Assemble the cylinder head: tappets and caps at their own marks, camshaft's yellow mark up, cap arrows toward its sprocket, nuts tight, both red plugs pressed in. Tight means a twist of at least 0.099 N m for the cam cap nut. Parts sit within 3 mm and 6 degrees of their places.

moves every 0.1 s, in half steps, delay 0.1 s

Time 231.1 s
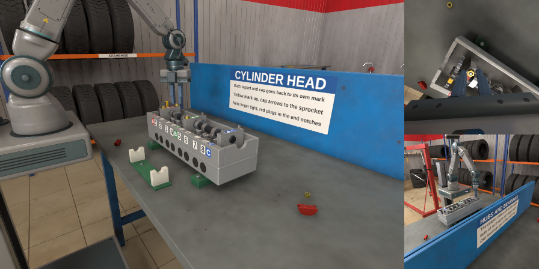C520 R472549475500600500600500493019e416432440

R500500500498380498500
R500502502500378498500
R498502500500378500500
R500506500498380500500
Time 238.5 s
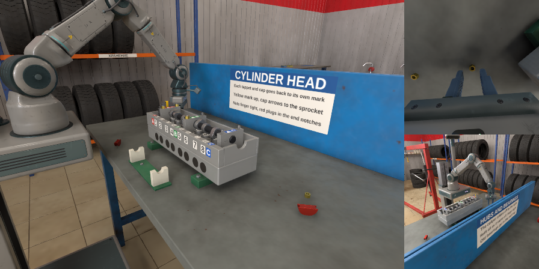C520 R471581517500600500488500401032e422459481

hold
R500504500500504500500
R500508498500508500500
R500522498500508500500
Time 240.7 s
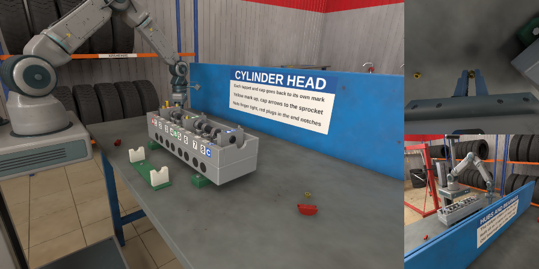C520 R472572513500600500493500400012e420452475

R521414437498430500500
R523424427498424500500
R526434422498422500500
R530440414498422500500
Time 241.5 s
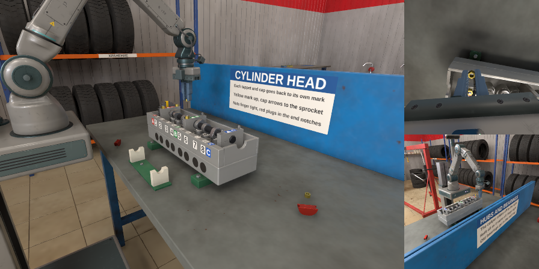C520 R484545479500600501586500448012e421435444

R534472403498422500500
R533476400498422500500
R535480399498422500500
R535486399498424500500
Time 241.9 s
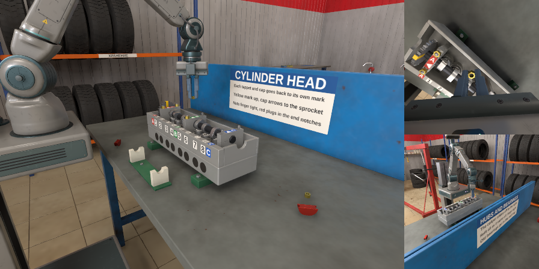C520 R490540459500600500600500502012e422433432

R534496403500432500500
R528506412500444500500
R521514435498466500500
R513518464498484500500
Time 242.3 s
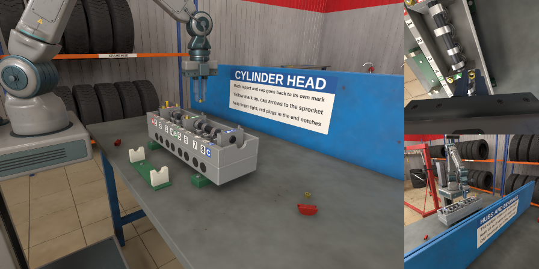C520 R496541441500600500591500540012e425434422

R505514487
hold
hold
R500500500
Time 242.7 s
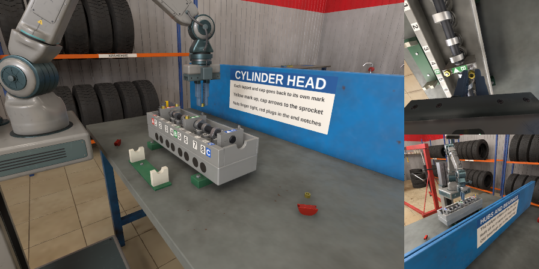C520 R497543439500600500591500542012e426435422

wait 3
R500500500
hold
hold
R500510500
R500522502502500498500
R500528502
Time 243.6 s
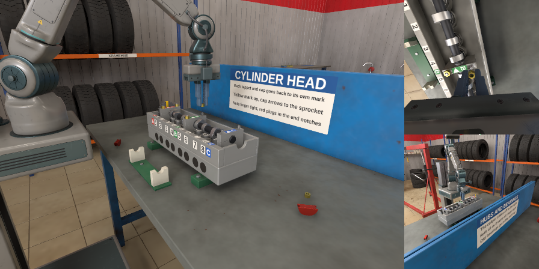C520 R497544439500600500591500542012e427436422

R500524500
R500520500
R500518500
hold
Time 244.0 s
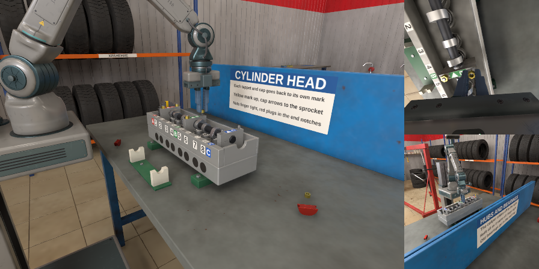C520 R497549439500600501591499542012e429437422

R500504500500508500500
R500502498500550500500
R500502498500596500500
R500502498500620500500
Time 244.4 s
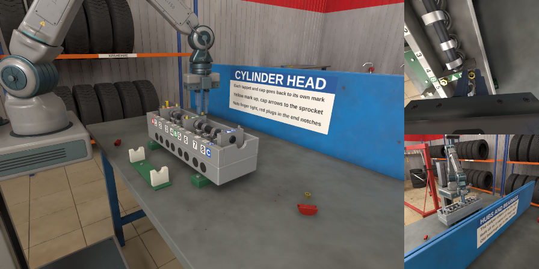C520 R497550439500600501598499521012e428437425

R500502498500624500500
R500502498502626500500
R500502500502626500500
R500502500502626500500
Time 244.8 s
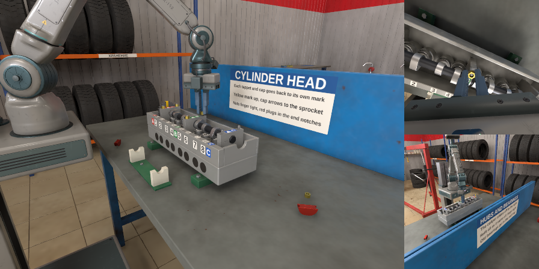C520 R497550439501600500570499429012e427437432

R500502500500626500500
R500504498502626500500
R500504498502626500500e497508542
R500504498502626500500
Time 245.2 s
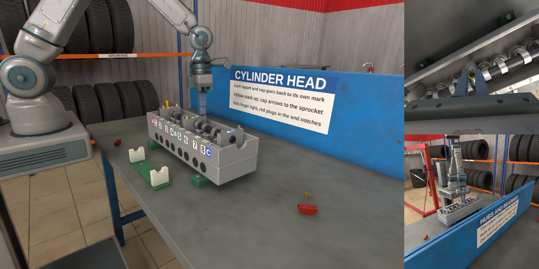C520 R497550439500600500488500401012e427438439

R498504500500624502500
R498504500502624502500
R498504500502626500500
R498504500500626500500
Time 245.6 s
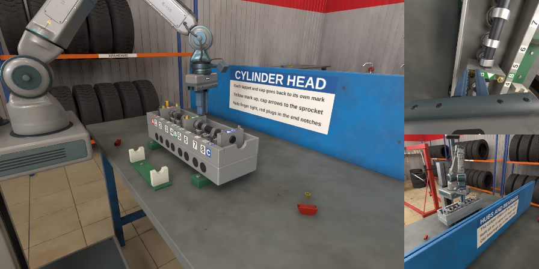C520 R497550439500600500422500438012e426440447

R498504500500626502500
R498504500502626500500
R498504500502626500500
R498504500502624502500
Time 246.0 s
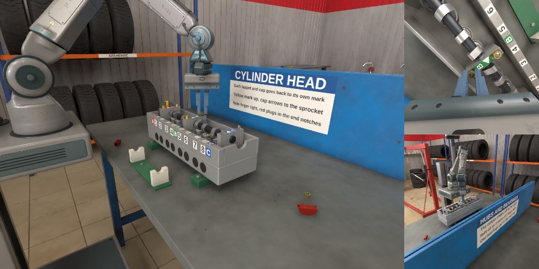C520 R497550439500600500403500523012e425443456

R498504500500616502500
R498504500500576502500
hold
R498504500500506500500
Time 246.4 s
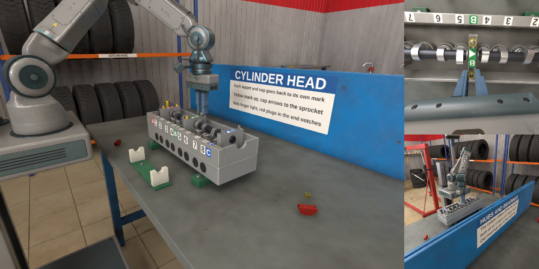C520 R497550439500600500438500578012e425446461

hold
hold
R498504500500500502510
R498504500500500502509
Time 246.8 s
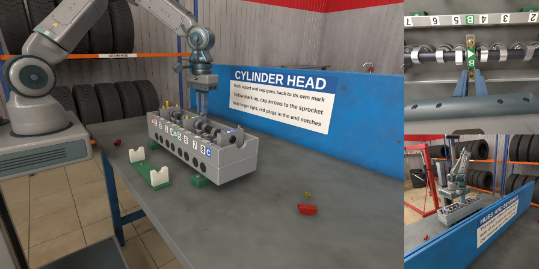C520 R497550439500600500438500579012e425446461

R500504500500498500500
hold
R500498500500492500500
R500498500500452500500
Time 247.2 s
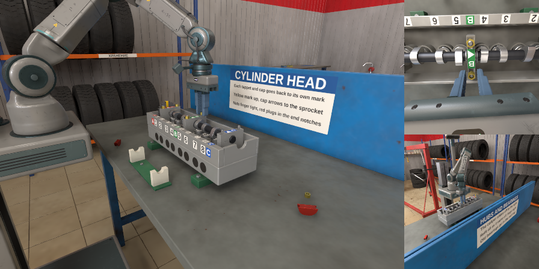C520 R497550439500600500438500578021e425446461

R502498500500408500500
R502496498500384500500
R502498498500378500500
R500500500500378500500
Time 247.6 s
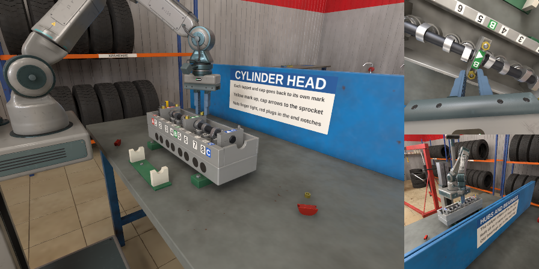C520 R497550439499600500403499524021e426442453

R500500500500380500500
R500498500500380500500
R500498500500378498500
R500500500500378498500
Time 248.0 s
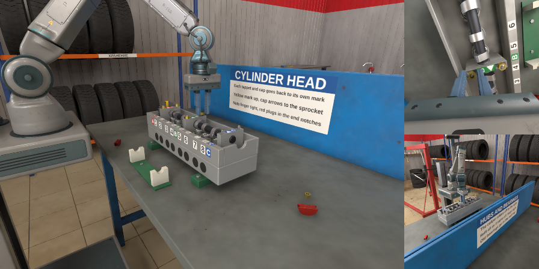C520 R497550439499600500419499441021e426439445

R498500500498380500500
R500500500498380500500
R500500500498378500500
R500500500500378500500
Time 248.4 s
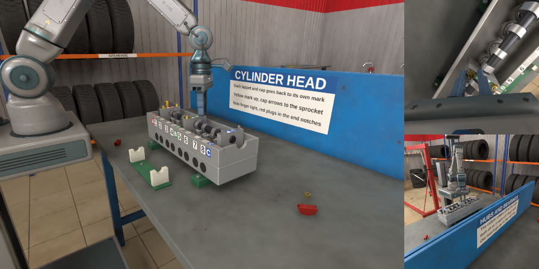C520 R497550439500600499493499400021e427438438

R500498500500380500500
R500500500498380500500
R500500500498378500500
R500500500500378500500
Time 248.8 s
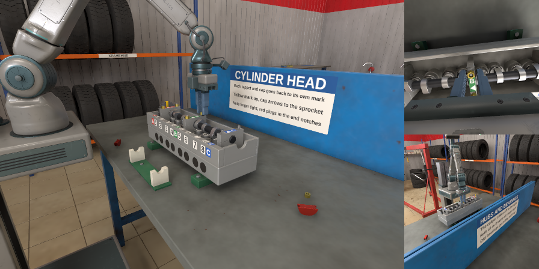C520 R497550439501600499572499430021e428437430

R500500498500380500500e506500473
R500500498498380500500
R500500502498378500500
R500500500500378500500
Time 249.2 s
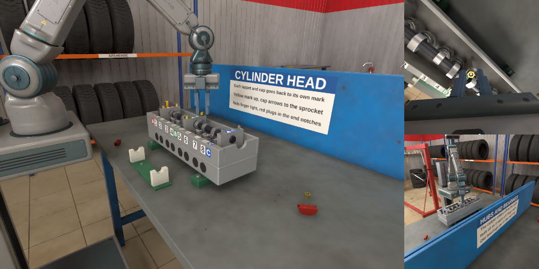C520 R497550439500600500599500510021e429437424

R500500498500380500500
R500500500500380500500
R500500502498388500479
R500500500500428500500
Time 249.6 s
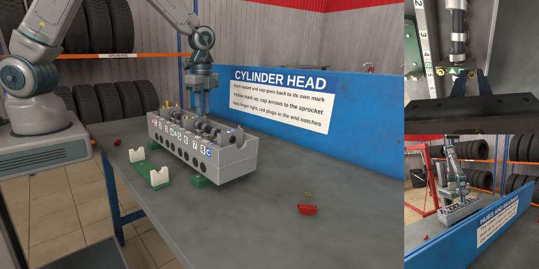C520 R497550439500600501556500583018e430438417

R500500500500472500500
hold
R500500500500508500500
R500500500500548500500
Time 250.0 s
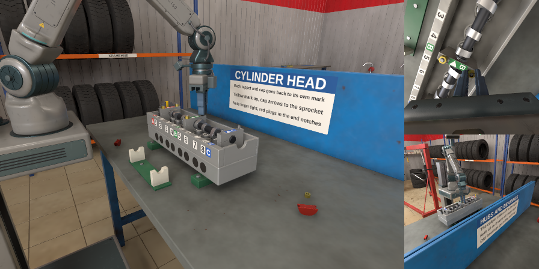C520 R497550439500600500537500593012e430438416

R500500500500592500500
R500500500502616500500
R500500500502622500500
R500500500500622500500
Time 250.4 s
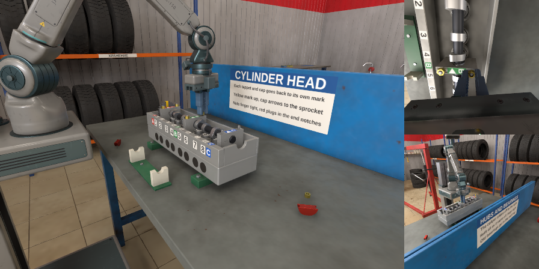C520 R497550439500600501586500551012e429437422

R500500500500620500500
R502500500502620500500
R502500500502622500500
R502500500500622500500
